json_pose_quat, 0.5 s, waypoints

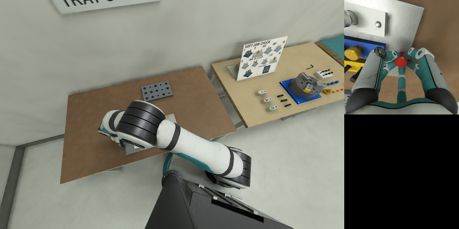R 71 585 49, 0 0 -100, 14 99 0, 25, tips 0 -21 145, 20 -6 146, 12 16 145, -11 17 145, -20 -5 146. Base. Head 18 66. Camera -4 211 875, 39 12 -91, 30 -95 0
{"arm": {"position": [0.071, 0.585, 0.049], "rotation": [0.001, 0.071, 0.997, 0.001], "gripper": 0.025, "thumb": [0.000, -0.021, 0.145], "index": [0.020, -0.006, 0.146], "middle": [0.012, 0.016, 0.145], "ring": [-0.011, 0.017, 0.145], "little": [-0.020, -0.005, 0.146]}, "base": [0.000, 0.000, 0.000], "head": [0.307, 1.147]}

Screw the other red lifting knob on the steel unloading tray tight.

{"arm": {"position": [0.071, 0.583, 0.050], "rotation": [0.002, 0.551, 0.835, 0.000], "gripper": 0.010, "thumb": [0.000, 0.000, 0.133], "index": [-0.011, 0.003, 0.123], "middle": [-0.005, -0.007, 0.125], "ring": [0.006, -0.009, 0.124], "little": [0.012, 0.003, 0.123]}}
